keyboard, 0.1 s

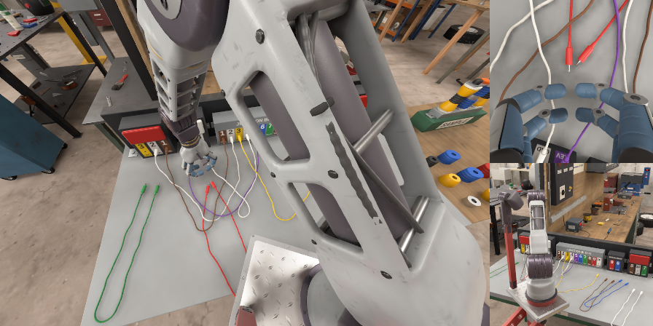R -164 541 345, 7 100 -7, -79 1 -61, 10, tips 18 -14 129, 18 13 129, -18 13 128, -18 -13 128. Base. Head 16 55. Camera 594, 0 82 57, 100 0 0

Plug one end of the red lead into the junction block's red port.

> d11 f3 s12 k2 q2 l1 z4 thumb 0 -1 1 index 0 3 2 middle 0 3 2 ring 0 -3 2
